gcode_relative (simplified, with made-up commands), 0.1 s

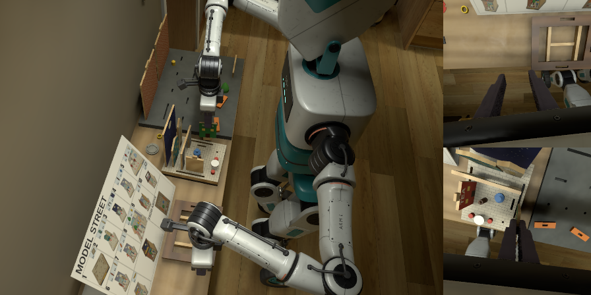R 364 -55 125, -1 0 -100, -3 -100 0, 5. L 359 440 158, 0 0 -100, 0 -100 0, 45. Base. Camera 360 806 1207, -3 -57 -82, -100 -3 6

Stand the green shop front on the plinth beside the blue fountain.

T1 G91 G1 X6.3 Y4.6 Z-1.5 A0.0 B-0.4 C-2.5 S0.1
